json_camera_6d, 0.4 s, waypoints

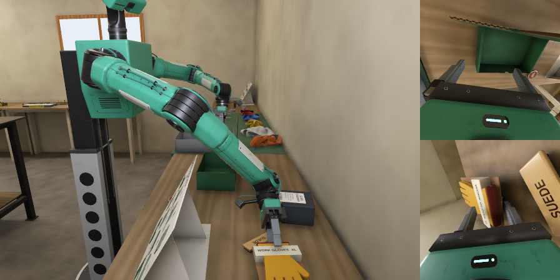R 185 301 794, 1 78 -63, 1 63 78, 63. L 63 -52 1462, -1 100 3, -11 3 -99, 110. Base. Camera 569, -2 -96 -28
{"right": {"position": [0.185, 0.301, 0.794], "rotation": [-1.000, 0.017, 0.005, 0.014, 0.630, 0.776], "gripper": 0.063}, "left": {"position": [0.063, -0.052, 1.462], "rotation": [0.994, 0.016, -0.112, -0.113, 0.029, -0.993], "gripper": 0.110}, "base": [0.000, 0.000, 0.000]}

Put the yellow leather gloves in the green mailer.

{"right": {"position": [0.185, 0.304, 0.787], "rotation": [-1.000, 0.016, 0.002, 0.011, 0.630, 0.776], "gripper": 0.023}, "left": {"position": [0.063, -0.052, 1.463], "rotation": [0.994, 0.016, -0.112, -0.113, 0.028, -0.993], "gripper": 0.110}, "base": [0.000, 0.000, -0.001]}
